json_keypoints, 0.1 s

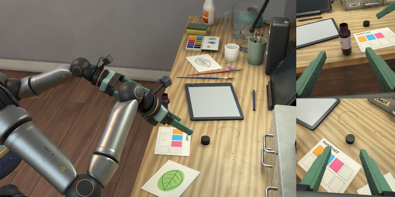R 526 -396 83, 72 -14 -68, -22 -98 -3, 58. L 545 -182 76, 53 -76 -38, -82 -57 -1, 80. Camera -261 -1199 837, 55 67 -51, 77 -64 -1
{"right": {"points": [439.3, -379.5, 164.5, 534.0, -357.9, 84.0, 517.3, -433.7, 81.5]}, "left": {"points": [481.1, -91.2, 121.6, 503.6, -210.4, 75.0, 585.7, -153.5, 76.1]}}

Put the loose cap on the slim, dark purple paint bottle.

{"right": {"points": [460.3, -376.5, 154.5, 554.5, -364.0, 71.6, 531.3, -438.2, 70.5]}, "left": {"points": [485.2, -96.9, 115.7, 508.5, -216.3, 69.7, 590.2, -158.6, 70.1]}}
